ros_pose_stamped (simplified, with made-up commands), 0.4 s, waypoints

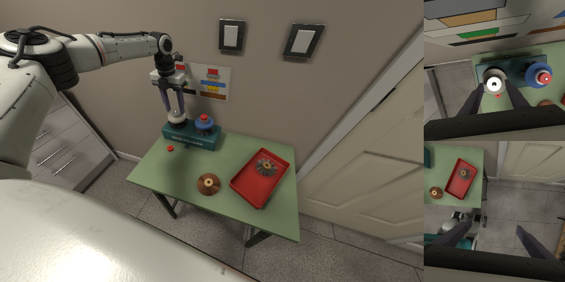R 320 -312 373, 0 0 -100, 0 -100 0, 128. L 586 393 160, 0 0 -100, 6 -100 0, 61. Base. Head 22 48. Camera 143 30 546, 62 25 -74, 38 -93 0
right_pose: {position: {x: 0.3200, y: -0.3120, z: 0.3732}, orientation: {x: -1.000, y: 0.000, z: 0.000, w: 0.000}}
right_gripper: {position: 0.1280}
left_pose: {position: {x: 0.5860, y: 0.3932, z: 0.1605}, orientation: {x: -1.000, y: -0.030, z: 0.000, w: 0.002}}
left_gripper: {position: 0.0607}
base: {forward: 0.0000, left: 0.0000, turn_left: 0.000}
head: {pan: 0.387, tilt: 0.831}

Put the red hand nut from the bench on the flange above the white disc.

right_pose: {position: {x: 0.3198, y: -0.3121, z: 0.3732}, orientation: {x: -1.000, y: 0.000, z: 0.000, w: 0.000}}
left_pose: {position: {x: 0.5446, y: 0.3910, z: 0.1903}, orientation: {x: -1.000, y: -0.030, z: 0.000, w: 0.001}}
base: {forward: -0.0002, left: 0.0000, turn_left: 0.000}
